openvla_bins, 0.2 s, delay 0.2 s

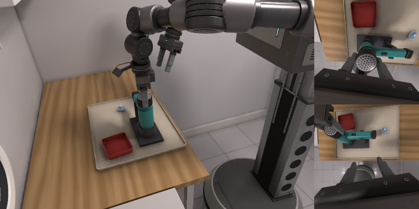R 27 -161 978, -27 89 36, -50 -45 74, 60. L -48 -18 872, 6 84 54, -16 -53 83, 57. Base. Camera 1443, -6 -84 -55

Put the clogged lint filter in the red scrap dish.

114 145 105 124 119 127 138 128 130 100 125 133 148 109 128 128 128
